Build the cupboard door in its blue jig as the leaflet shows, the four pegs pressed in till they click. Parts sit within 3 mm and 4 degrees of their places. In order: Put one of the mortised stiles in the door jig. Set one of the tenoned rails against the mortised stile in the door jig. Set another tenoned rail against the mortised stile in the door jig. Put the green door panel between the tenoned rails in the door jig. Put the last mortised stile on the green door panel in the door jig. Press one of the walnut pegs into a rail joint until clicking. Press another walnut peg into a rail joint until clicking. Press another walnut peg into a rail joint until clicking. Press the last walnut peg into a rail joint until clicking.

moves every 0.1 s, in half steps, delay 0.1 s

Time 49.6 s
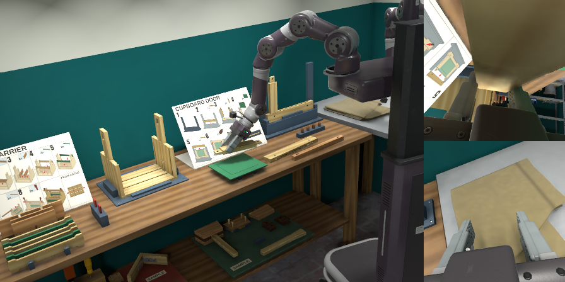C523 R687677785474555579595501531062e704577741 L499691670434571476534500406045e553583673

hold
hold
hold
L513496512509498498500
L532492532518496497500
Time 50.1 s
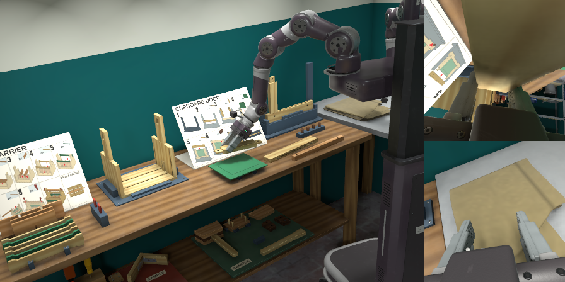C523 R687677785474555579595501531062e704577741 L500691671434572477535502406045e554583673

L558488558529490494500
L581486580540486491500
L594482594548482487500
L601480598548480485500
L603478598547478482500
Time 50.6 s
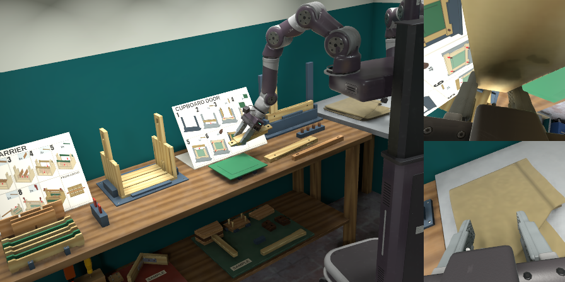C523 R688677785474555579595501531062e704577741 L520687691442581495548530418045e566573682

L603478597545476480500
L604476595545474480500
L606476593543472479500
L607474591542470479500
L607474591540468478500
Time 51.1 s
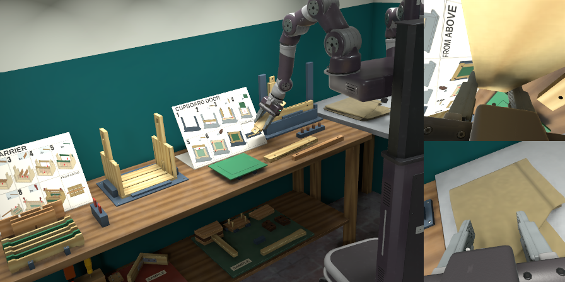C523 R688677785474555579595501531062e704577741 L548681716454588515572546448045e584564688

L607474591538466478500
L607472591538464478500
L607472589537462480500
L605472589537464481500e567494520
L605472589535464481500e564496523
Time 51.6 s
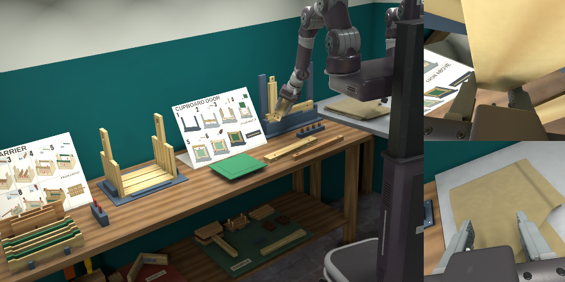C523 R688677785474555579595501531062e704577741 L575674739462588530590542490045e602561692

L605472589535464481500e564500525
L602474592536464483500
L599474595536466483500
L597478597536468483500
L591480601538468484500
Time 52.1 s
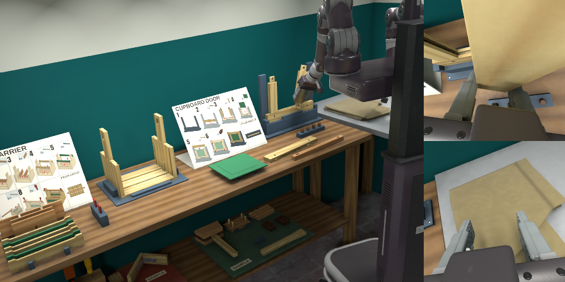C523 R688677785474555579595501531062e704577741 L602668763463582543592526531045e619564698

L578488606542470485500
L560496603542474485500
L535504579534482485500
L515504554524490488500
L505500526514496494500
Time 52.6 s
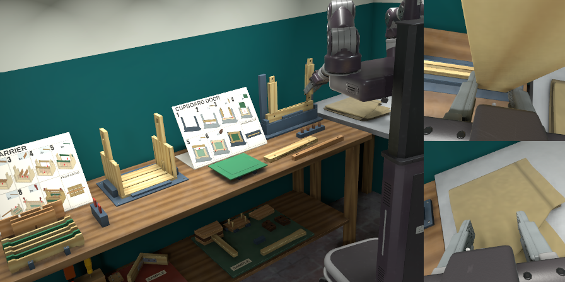C523 R688677786474555579595501531062e704577741 L616668786462572558584502553045e627579702

L500498506507498498500
hold
hold
hold
hold
hold
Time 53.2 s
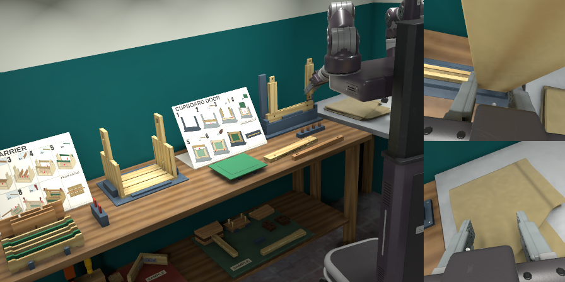C523 R688677785474555579595501531062e704577741 L616668787462571560584500554045e627581702

L497498497
hold
L499498498
L499498498
L496502501
L491508504
L488512505502502501500
L486512504
